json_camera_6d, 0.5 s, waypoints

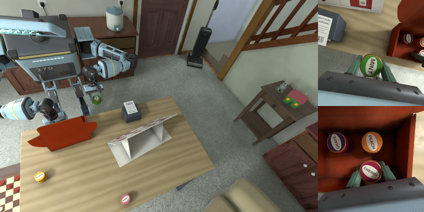R -647 166 1072, 6 80 60, -74 44 -52, 51. L -425 -38 1113, 0 83 56, -88 27 -40, 51. Base. Camera 1075, 17 -61 -78
{"right": {"position": [-0.647, 0.166, 1.072], "rotation": [0.675, 0.408, -0.615, -0.735, 0.439, -0.516], "gripper": 0.051}, "left": {"position": [-0.425, -0.038, 1.113], "rotation": [0.480, 0.496, -0.723, -0.877, 0.268, -0.398], "gripper": 0.051}, "base": [0.000, 0.000, 0.000]}

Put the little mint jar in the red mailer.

{"right": {"position": [-0.649, 0.172, 1.080], "rotation": [0.667, 0.415, -0.619, -0.743, 0.435, -0.509], "gripper": 0.066}, "left": {"position": [-0.426, -0.039, 1.113], "rotation": [0.480, 0.496, -0.723, -0.877, 0.268, -0.398], "gripper": 0.043}, "base": [0.000, 0.000, 0.000]}
